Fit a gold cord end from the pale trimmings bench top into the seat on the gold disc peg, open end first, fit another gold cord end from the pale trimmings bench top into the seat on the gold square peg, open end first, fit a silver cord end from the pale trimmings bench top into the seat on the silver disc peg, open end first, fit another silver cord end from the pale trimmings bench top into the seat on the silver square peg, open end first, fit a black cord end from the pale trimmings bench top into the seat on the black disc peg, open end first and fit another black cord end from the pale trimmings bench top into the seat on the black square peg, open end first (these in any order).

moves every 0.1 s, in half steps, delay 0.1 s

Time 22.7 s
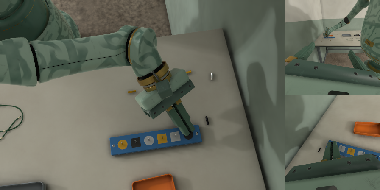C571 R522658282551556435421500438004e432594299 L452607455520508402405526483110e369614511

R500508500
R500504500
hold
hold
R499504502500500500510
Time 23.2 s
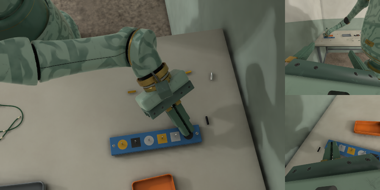C571 R522659282551555434421500438004e432595300 L451607455520508402405526483110e369614511

R499504502500500500509
hold
hold
R497492500
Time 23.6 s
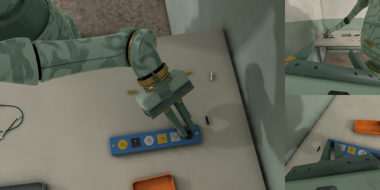C571 R522659282551555434421500438013e432596300 L452607455520508402405526483110e369614511

R495480504
R491466509
R487456515
R487462515
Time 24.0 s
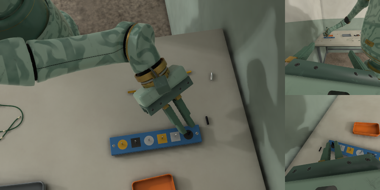C571 R520653284551555434421500438013e430593297 L452607455520508402405526483110e369614511

R493480510
hold
hold
hold
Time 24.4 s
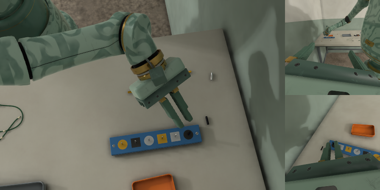C571 R520651285551555434421500438013e430592296 L452607455520508402405526483110e369614511

R494486505501498513511e507484490
R486472512502496528500
R479472522504492550500
R471482531507486569500
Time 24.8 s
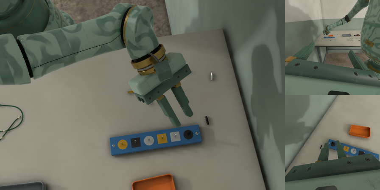C571 R517647287542565436425486436024e432589294 L452607455520508402405526483110e369615511

R463492537512480583500
R458500541518474587500
R456506544526470588500
R457510543532468585500
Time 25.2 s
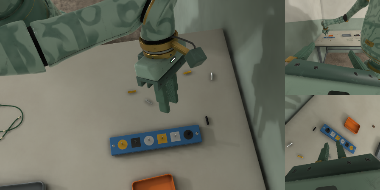C571 R510646294511584447450458424024e437588296 L452607455520508402405526483110e369615511

R456516544539466583500
R456520544547466578500
R456524540551468569500
R459526537553470560500
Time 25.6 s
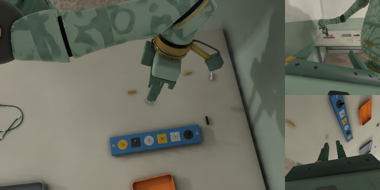C571 R501650303470591470495467406024e446589304 L452607455520508402405526483110e369615511

R463528530543476546500
R470528525534484532500
R478524514522490518500
R489516505510496507500
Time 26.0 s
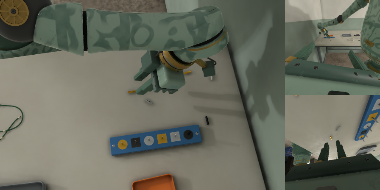C571 R494656309446584490515497401024e453591314 L452607455520508402405526483110e369615511

R497508500
R500504500500500500500
hold
hold
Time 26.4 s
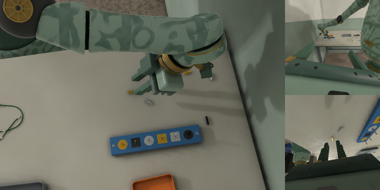C571 R493658309445583491517500401024e454591316 L452607455520508402405526483110e369615511

hold
R490514497500504500500
R484530495500506500500
R485532497
R491524499
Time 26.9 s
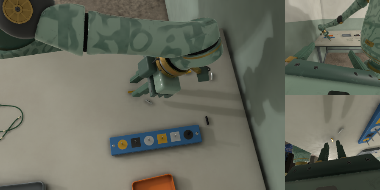C571 R491661308445583492514500401024e453593316 L452607455520508402405526483110e369615511

R496516499
R498510499
hold
R500502500500500500476
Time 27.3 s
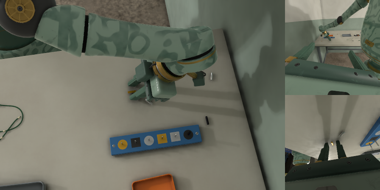C571 R490665308445583492514500401024e453593318 L452607455520508402405526483110e369615511

hold
hold
hold
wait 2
R498496499
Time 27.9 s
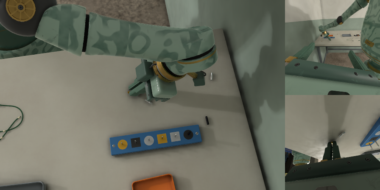C571 R490665308445583492514500401004e454593318 L452607455520508402405526483110e369615511

R498488499498500499500
R503472492490504493500
R507460487482508484500
R513456475468516469500
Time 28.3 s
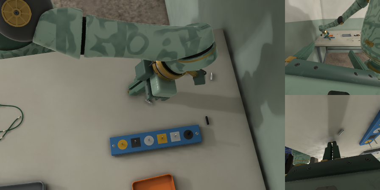C571 R491662307446584490513497401004e451593315 L452607455520508402405526483110e369615511

R519458464456524456500
R524462456449530444500
R527466453451532435500
R528472451454534427500
